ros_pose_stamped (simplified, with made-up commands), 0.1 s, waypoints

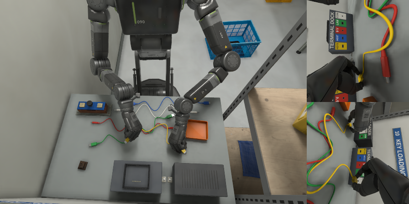R 564 -105 83, 55 -39 -74, 62 78 5, 5, tips 14 32 124, 16 58 126, 7 45 63, -11 43 56, -22 42 51. L 602 148 13, 53 43 -73, -66 75 -4, 10, tips 13 -29 125, 15 -64 125, 7 -44 74, -10 -40 66, -21 -39 60. Base. Camera 802 29 901, -46 -2 -89, 1 100 -3
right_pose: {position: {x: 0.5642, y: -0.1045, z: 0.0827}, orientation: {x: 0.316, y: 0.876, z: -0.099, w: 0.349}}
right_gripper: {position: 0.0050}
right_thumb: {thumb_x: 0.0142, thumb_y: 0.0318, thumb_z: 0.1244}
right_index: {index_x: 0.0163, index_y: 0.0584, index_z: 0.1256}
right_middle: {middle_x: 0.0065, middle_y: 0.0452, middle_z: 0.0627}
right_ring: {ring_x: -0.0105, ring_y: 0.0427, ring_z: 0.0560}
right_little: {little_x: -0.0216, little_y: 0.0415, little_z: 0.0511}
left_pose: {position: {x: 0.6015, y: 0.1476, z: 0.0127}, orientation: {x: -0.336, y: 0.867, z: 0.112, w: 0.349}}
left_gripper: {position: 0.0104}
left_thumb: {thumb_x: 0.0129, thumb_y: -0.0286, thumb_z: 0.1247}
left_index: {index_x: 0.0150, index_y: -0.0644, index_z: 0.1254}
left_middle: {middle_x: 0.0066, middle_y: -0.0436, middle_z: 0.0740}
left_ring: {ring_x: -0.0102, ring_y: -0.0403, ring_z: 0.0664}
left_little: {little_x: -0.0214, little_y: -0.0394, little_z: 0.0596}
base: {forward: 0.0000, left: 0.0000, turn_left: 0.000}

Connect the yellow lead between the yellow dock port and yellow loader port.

right_pose: {position: {x: 0.5645, y: -0.1049, z: 0.0825}, orientation: {x: 0.318, y: 0.876, z: -0.101, w: 0.349}}
right_gripper: {position: 0.0000}
right_thumb: {thumb_x: 0.0173, thumb_y: 0.0461, thumb_z: 0.1202}
right_index: {index_x: 0.0187, index_y: 0.0447, index_z: 0.1206}
right_middle: {middle_x: 0.0065, middle_y: 0.0452, middle_z: 0.0635}
right_ring: {ring_x: -0.0102, ring_y: 0.0430, ring_z: 0.0568}
right_little: {little_x: -0.0212, little_y: 0.0415, little_z: 0.0518}
left_pose: {position: {x: 0.6023, y: 0.1474, z: 0.0118}, orientation: {x: -0.337, y: 0.867, z: 0.110, w: 0.349}}
left_gripper: {position: 0.0000}
left_thumb: {thumb_x: 0.0149, thumb_y: -0.0346, thumb_z: 0.1247}
left_index: {index_x: 0.0150, index_y: -0.0604, index_z: 0.1254}
left_middle: {middle_x: 0.0065, middle_y: -0.0435, middle_z: 0.0740}
left_ring: {ring_x: -0.0102, ring_y: -0.0404, ring_z: 0.0666}
left_little: {little_x: -0.0212, little_y: -0.0394, little_z: 0.0596}
base: {forward: 0.0001, left: -0.0002, turn_left: 0.000}
